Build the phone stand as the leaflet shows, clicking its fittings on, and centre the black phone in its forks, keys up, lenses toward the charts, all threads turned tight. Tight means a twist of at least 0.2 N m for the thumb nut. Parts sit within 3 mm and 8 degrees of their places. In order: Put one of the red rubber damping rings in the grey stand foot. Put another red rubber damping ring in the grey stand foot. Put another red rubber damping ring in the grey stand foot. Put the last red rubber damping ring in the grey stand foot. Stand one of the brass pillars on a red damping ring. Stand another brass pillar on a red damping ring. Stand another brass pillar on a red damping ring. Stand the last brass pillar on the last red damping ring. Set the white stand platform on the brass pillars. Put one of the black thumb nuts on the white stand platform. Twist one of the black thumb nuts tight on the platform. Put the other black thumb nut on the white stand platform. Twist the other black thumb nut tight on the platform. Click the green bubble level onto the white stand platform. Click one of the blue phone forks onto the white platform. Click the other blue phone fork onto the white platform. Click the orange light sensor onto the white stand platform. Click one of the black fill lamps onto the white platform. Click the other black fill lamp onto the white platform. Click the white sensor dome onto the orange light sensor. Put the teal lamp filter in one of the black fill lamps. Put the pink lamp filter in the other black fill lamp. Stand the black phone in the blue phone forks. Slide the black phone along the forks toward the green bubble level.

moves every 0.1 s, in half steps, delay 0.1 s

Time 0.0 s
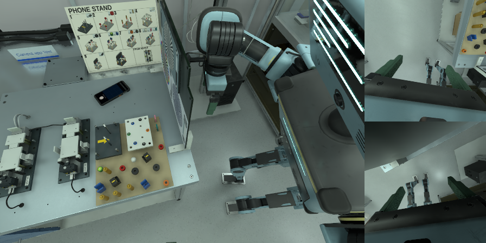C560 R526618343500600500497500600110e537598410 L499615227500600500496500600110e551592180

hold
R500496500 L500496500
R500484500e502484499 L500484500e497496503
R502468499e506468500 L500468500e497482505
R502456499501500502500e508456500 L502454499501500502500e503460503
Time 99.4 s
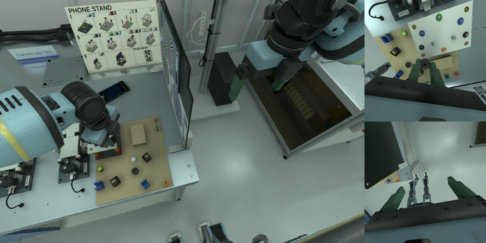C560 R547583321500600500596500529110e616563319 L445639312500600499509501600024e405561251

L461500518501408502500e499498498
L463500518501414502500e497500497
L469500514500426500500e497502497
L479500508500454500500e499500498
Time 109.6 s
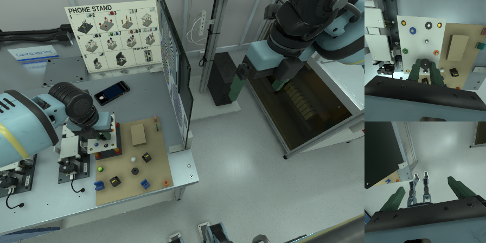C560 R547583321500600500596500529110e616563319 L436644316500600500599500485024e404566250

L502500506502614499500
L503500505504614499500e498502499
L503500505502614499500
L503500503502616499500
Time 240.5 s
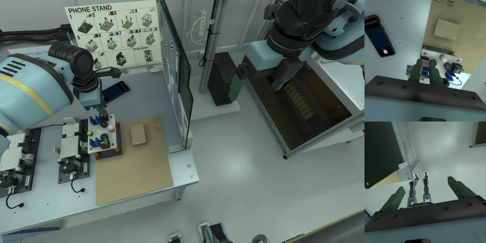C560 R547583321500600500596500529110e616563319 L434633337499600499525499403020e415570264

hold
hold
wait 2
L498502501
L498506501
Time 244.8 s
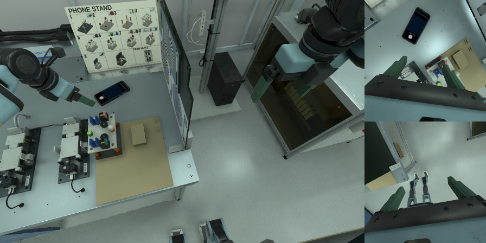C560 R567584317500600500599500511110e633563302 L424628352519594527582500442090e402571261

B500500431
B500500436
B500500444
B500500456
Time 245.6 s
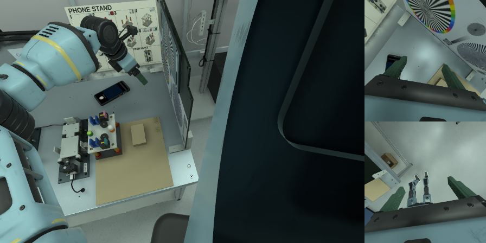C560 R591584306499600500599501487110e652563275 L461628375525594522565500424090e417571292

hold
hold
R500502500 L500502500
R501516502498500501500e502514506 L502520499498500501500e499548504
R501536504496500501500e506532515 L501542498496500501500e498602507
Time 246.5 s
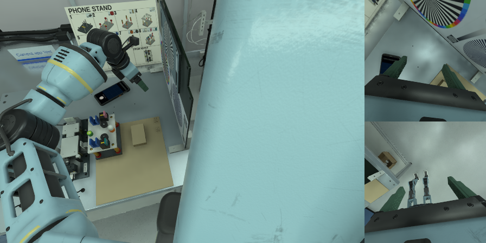C560 R591593307499600498599501487110e653573279 L461638375525595520565499424090e417600293

R499494496502500499500 L501490502502500499500e511528501
R500498500
hold
hold
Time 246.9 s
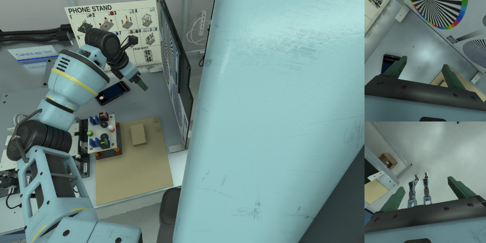C560 R591592306500600500599500487110e653572279 L461636375525594522565500424090e419603294

L485502500
L465500499499500502500
L427500498497500505500
L396502498496500507500
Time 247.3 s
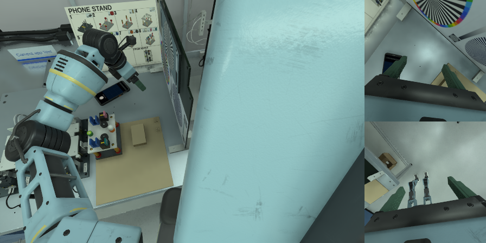C560 R591592306499600499599500487110e653572279 L456636375524595521565500424090e417602292

L382502498494500508500
L378502499494500508500
L378504499494500508500
L380512499494500508500
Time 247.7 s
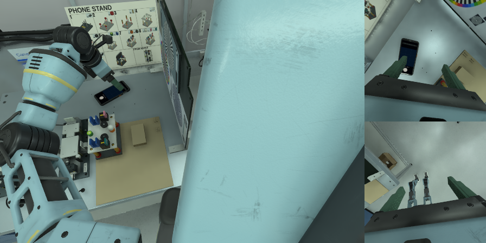C560 R591592306499600499599500487110e653572279 L430637374519597517565500424090e413598290

L401534499494500508500
L428562500
L463582501
L486586502499498502500
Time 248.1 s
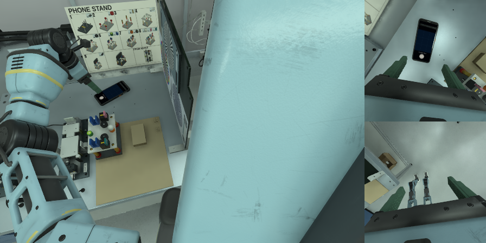C560 R591592306499600499599500487110e653572279 L411646374516598513565500424090e415599291

L501572502
L502550501501500502500
L500524500
hold
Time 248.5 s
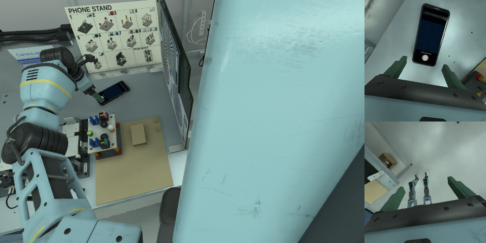C560 R591592306499600499599500487110e653572279 L410659374515598513565500424090e417604292

L500500500
hold
hold
L502506501
L502514501
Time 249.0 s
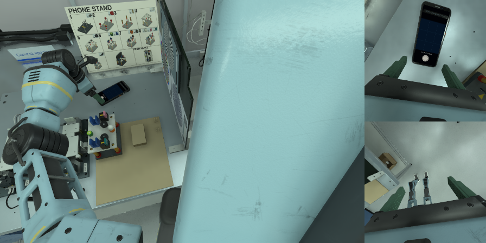C560 R591592306499600499599500487110e653572279 L410660374515598513565500424090e417604292

L505526505
L508536506
L508534506
L505524505
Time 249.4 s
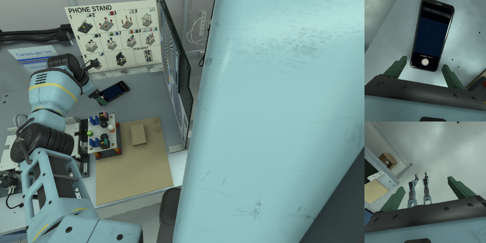C560 R591592306500600499599500487110e653572279 L412666375515598513565500424090e420606293

L501512502
L500504500500500500470
hold
hold
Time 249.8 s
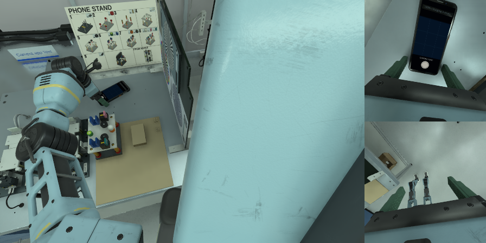C560 R591592306499600499599500487110e653572279 L412668376515598513565500424076e421607294

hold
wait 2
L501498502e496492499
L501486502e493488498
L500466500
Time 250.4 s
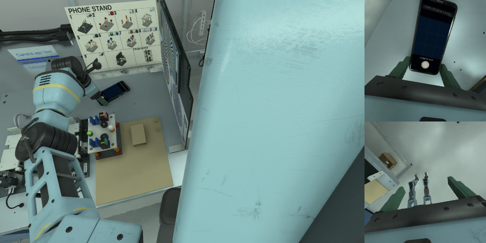C560 R591592306500600499599500487110e653573279 L412668376515598512565500424076e420606294

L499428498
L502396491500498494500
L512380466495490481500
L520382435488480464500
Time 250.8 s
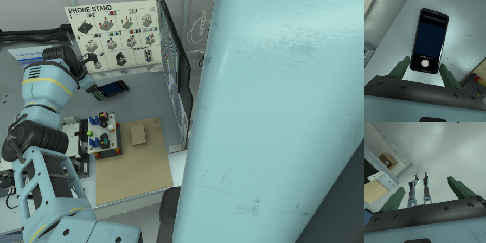C560 R591592306499600499599500487110e653572279 L413650375518598513566498425077e414599290

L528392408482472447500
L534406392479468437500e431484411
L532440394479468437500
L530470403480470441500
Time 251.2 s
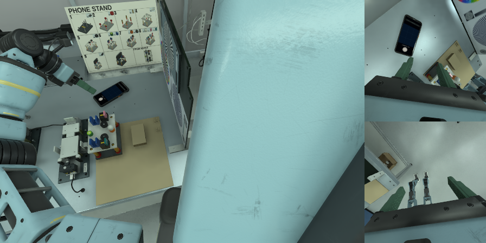C560 R591592306499600499599500487110e653572279 L419629355550586509574464443060e400596272

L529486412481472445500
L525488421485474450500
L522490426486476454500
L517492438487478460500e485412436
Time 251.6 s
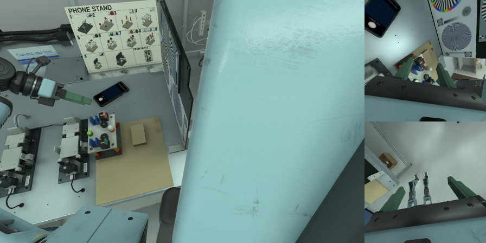C560 R591592306499600499599500487110e653572279 L425625337576564513563432463060e391582251

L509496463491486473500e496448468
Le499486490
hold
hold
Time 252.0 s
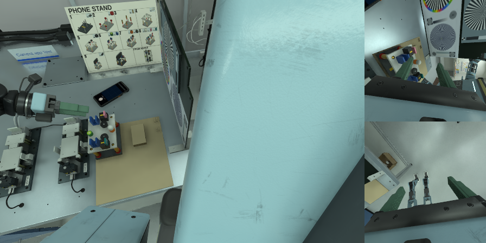C560 R591593306499600499599500487110e653573280 L427625330584552517554421472060e390576247

hold
L495500514504504507500
L491504529509510518500
L486506549512518530500
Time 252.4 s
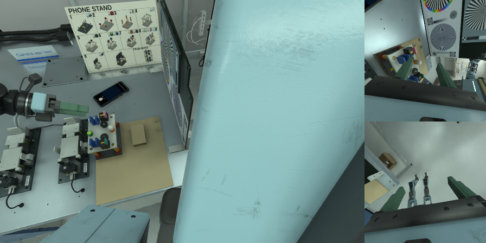C560 R591592306499600499599500487110e653572280 L426624332582555516557424469060e391580249

L477508564515522542500
L472510576519524547530
L469510585518526553500
L467508594518528559500
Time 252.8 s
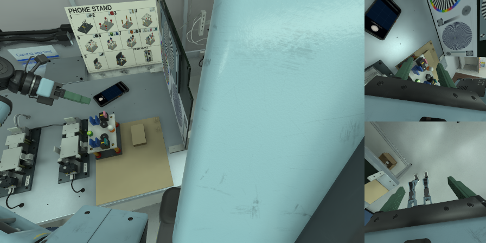C560 R591592306500600499599500487110e653572280 L421626346565575511569448450067e397596267

L465508602517530566500
L460508608516530570500
L465520588513524559500
L477540556509516541500
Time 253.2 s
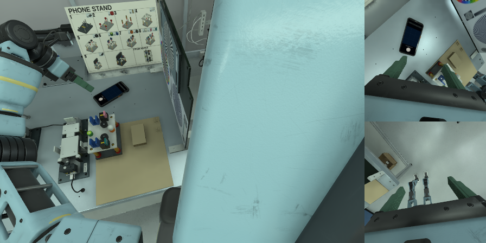C560 R591592306500600499599500487110e653572279 L413628367527596511571488431090e411595289

L486568526506508521500e511512510
L492584510
L497592503501500502500
L501594502
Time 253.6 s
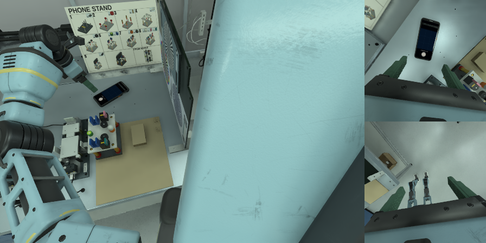C560 R591592306500600499599500487110e653572279 L410643372515598513568499427090e413599290

L500578500
L498556499
L500532500
hold
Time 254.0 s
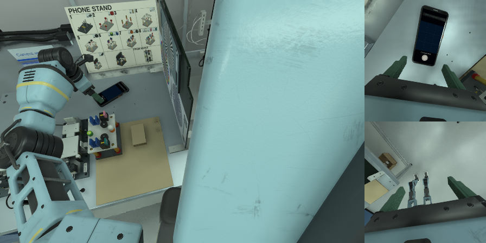C560 R591592306499600499599500487110e653572279 L410658372515598513568499427090e415604289

L500502500
hold
hold
L500506500
L502514501
